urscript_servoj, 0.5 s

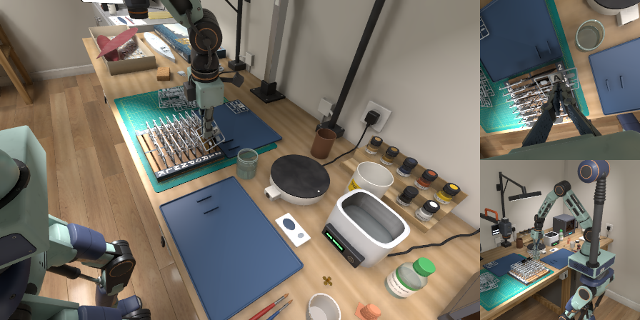R joints -25 33 -19 114 33 35 -13, 482 120 920, 5 15 -99, -7 -98 -16, 3. Torso joints 400. Base. Camera 249 -408 1338, 41 60 -68, 85 -52 6
servoj([-0.4406, 0.5729, -0.3234, 1.9864, 0.5755, 0.6068, -0.2264])
rq_move(250)
set_torso([0.400])
set_base([0.000, 0.000, 0.0000])

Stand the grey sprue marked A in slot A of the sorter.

servoj([-0.7778, 0.3970, -0.2263, 2.4248, 0.7962, -0.0819, -0.0847])
rq_move(255)
set_base([0.000, 0.000, 0.0001])
